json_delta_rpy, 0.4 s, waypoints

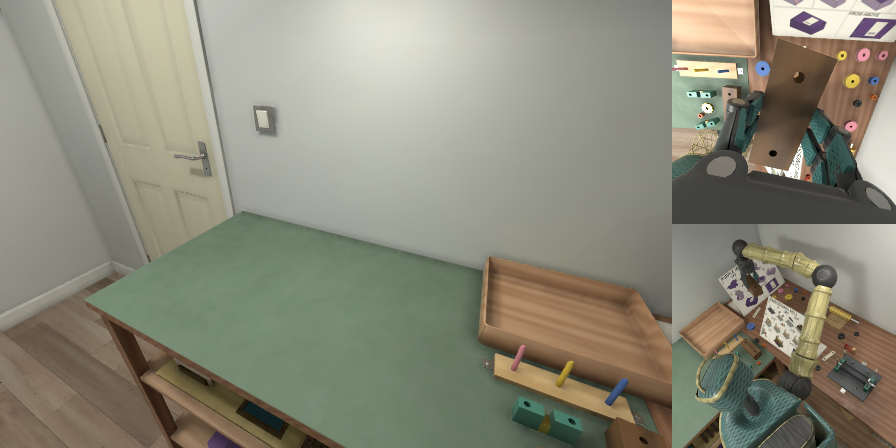R 704 -449 389, 0 0 -100, -13 -99 0, 59. Base. Camera 129 50 598, 74 48 -47, 55 -84 0

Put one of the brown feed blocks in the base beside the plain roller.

{"arm": {"position": {"x": -2.9, "y": -4.1, "z": 1.3}, "rotation": {"roll": 0.2, "pitch": -0.2, "yaw": 0.0}, "grip": 0.42}, "base": {"forward": 0.0, "left": 0.0, "turn_left": -8.7}}
